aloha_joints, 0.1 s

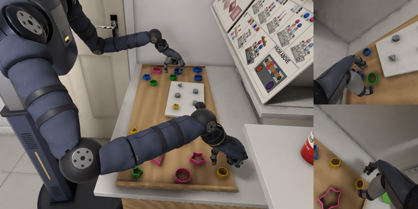R joints 33 45 -39 84 36 -57 30, 616 -345 75, 0 0 -100, 100 -6 0, 54, tips 15 12 124, 24 81 125, 6 82 126, -10 41 66, -21 39 60. L joints 15 28 -12 97 22 -69 15, 566 294 65, 0 0 -100, -100 0 0, 61, tips 15 -9 124, 24 -84 125, 6 -85 125, -10 -40 66, -22 -39 60. Torso joints 757. Base. Camera 336 -756 660, 10 78 -62, 99 -13 0
[0.259, 0.487, -0.215, 1.688, 0.377, -1.202, 0.264, 0.63, 0.015, -0.009, 0.124, 0.024, -0.084, 0.125, 0.006, -0.085, 0.125, -0.010, -0.040, 0.066, -0.022, -0.039, 0.060, 0.583, 0.787, -0.677, 1.460, 0.631, -0.988, 0.527, 0.56, 0.015, 0.012, 0.124, 0.024, 0.081, 0.125, 0.006, 0.082, 0.126, -0.010, 0.041, 0.066, -0.021, 0.039, 0.060, 0.757, 0.000, 0.000, 0.000]

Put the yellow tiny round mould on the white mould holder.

[0.258, 0.486, -0.216, 1.687, 0.374, -1.198, 0.264, 0.63, 0.015, -0.008, 0.124, 0.024, -0.084, 0.125, 0.007, -0.085, 0.125, -0.010, -0.040, 0.067, -0.021, -0.038, 0.059, 0.573, 0.782, -0.675, 1.436, 0.617, -0.969, 0.536, 0.57, 0.015, 0.012, 0.124, 0.024, 0.081, 0.125, 0.006, 0.082, 0.126, -0.010, 0.041, 0.066, -0.021, 0.039, 0.060, 0.757, 0.000, 0.000, 0.001]
